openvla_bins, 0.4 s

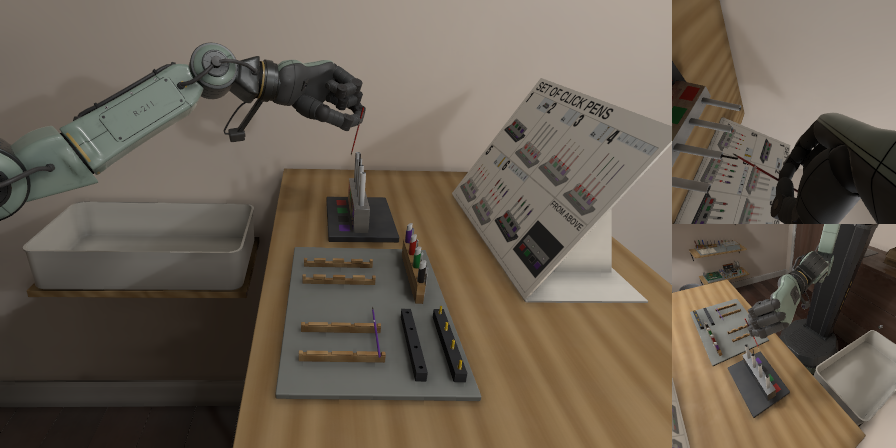R 48 -180 823, 87 50 -7, 39 -57 72, 0, tips 22 47 128, 25 62 130, 8 54 76, -13 51 68. Camera 1225, 3 -90 -43

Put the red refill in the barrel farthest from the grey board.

131 94 175 88 113 88 0 128 128 128 128 128 128 128 128 128 128 128 128
